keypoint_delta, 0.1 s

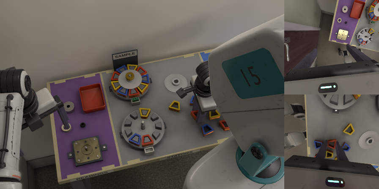R 192 1109 612, 0 100 0, -22 0 97, 34. L -278 856 404, 0 100 0, 82 0 57, 128. Camera 1140, -1 85 53, 100 1 0

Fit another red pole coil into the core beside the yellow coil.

R474468498491500506509500493 L500500500
